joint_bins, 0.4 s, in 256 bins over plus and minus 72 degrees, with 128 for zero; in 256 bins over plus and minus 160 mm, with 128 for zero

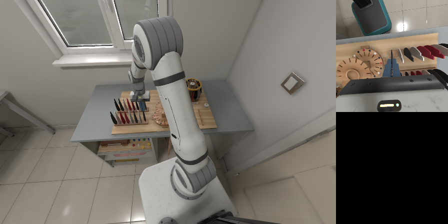R joints -11 29 109 7 51 24, 514 105 167, -18 6 -98, 31 95 0, 2. Torso joints 516. Base. Head -20 52. Camera -6 124 760, 58 -22 -78, -35 -94 0

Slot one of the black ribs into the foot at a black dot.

134 127 123 125 131 184 0 128 128 128 128 128 128
